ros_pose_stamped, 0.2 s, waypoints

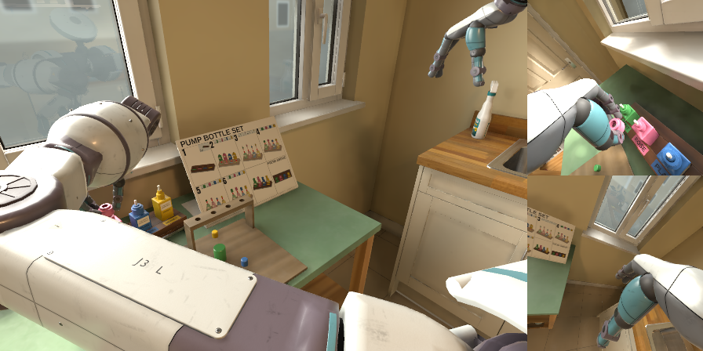R 706 -281 1320, 0 0 -100, 100 0 0, 119, tips 21 -14 152, 30 130 154, 6 130 155. L 764 650 1034, -2 3 -100, 31 -95 -3, 24, tips 21 -31 153, 34 -75 155, 9 -76 154. Base. Camera 36 400 1455, 86 -21 -46, -24 -97 -2
right_pose: {position: {x: 0.7058, y: -0.2809, z: 1.3200}, orientation: {x: 0.707, y: 0.707, z: -0.001, w: 0.000}}
right_gripper: {position: 0.1190}
right_thumb: {thumb_x: 0.0213, thumb_y: -0.0136, thumb_z: 0.1519}
right_index: {index_x: 0.0300, index_y: 0.1296, index_z: 0.1536}
right_middle: {middle_x: 0.0057, middle_y: 0.1303, middle_z: 0.1545}
left_pose: {position: {x: 0.7637, y: 0.6499, z: 1.0339}, orientation: {x: -0.987, y: -0.157, z: 0.006, w: 0.017}}
left_gripper: {position: 0.0238}
left_thumb: {thumb_x: 0.0210, thumb_y: -0.0314, thumb_z: 0.1534}
left_index: {index_x: 0.0337, index_y: -0.0748, index_z: 0.1549}
left_middle: {middle_x: 0.0093, middle_y: -0.0765, middle_z: 0.1542}
base: {forward: 0.0000, left: 0.0000, turn_left: 0.000}

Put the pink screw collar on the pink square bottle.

right_pose: {position: {x: 0.7058, y: -0.2809, z: 1.3199}, orientation: {x: 0.707, y: 0.707, z: -0.001, w: 0.000}}
left_pose: {position: {x: 0.7841, y: 0.6540, z: 1.0467}, orientation: {x: -0.957, y: -0.289, z: 0.012, w: 0.021}}
left_gripper: {position: 0.0089}
left_thumb: {thumb_x: 0.0236, thumb_y: -0.0568, thumb_z: 0.1466}
left_index: {index_x: 0.0312, index_y: -0.0609, index_z: 0.1500}
left_middle: {middle_x: 0.0086, middle_y: -0.0656, middle_z: 0.1494}
